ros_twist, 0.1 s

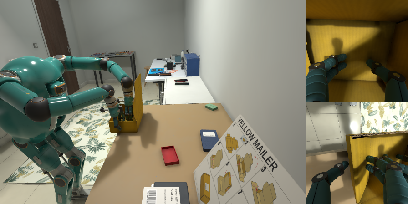R 537 -104 849, 9 27 -96, 1 96 27, 40, tips 0 -29 146, 12 29 147, -12 28 147. L 565 43 818, 0 -1 -100, 2 100 -1, 47, tips 0 31 144, 12 -33 146, -12 -33 146. Base. Camera 833 -971 1357, -10 91 -39, 99 8 -7

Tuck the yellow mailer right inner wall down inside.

right_twist: {linear: {x: 0.001, y: 0.006, z: -0.053}, angular: {x: -0.60, y: 0.09, z: 0.02}}
right_gripper: {position: 0.043}
right_thumb: {thumb_x: 0.000, thumb_y: 0.031, thumb_z: -0.010}
right_index: {index_x: 0.000, index_y: 0.000, index_z: 0.000}
right_middle: {middle_x: 0.000, middle_y: 0.000, middle_z: 0.000}
left_twist: {linear: {x: 0.000, y: 0.000, z: 0.000}, angular: {x: 0.00, y: 0.00, z: 0.00}}
left_gripper: {position: 0.059}
left_thumb: {thumb_x: 0.000, thumb_y: 0.000, thumb_z: 0.000}
left_index: {index_x: 0.000, index_y: 0.000, index_z: 0.000}
left_middle: {middle_x: 0.000, middle_y: 0.000, middle_z: 0.000}
cmd_vel: {linear: {x: 0.000, y: 0.000}, angular: {z: 0.00}}
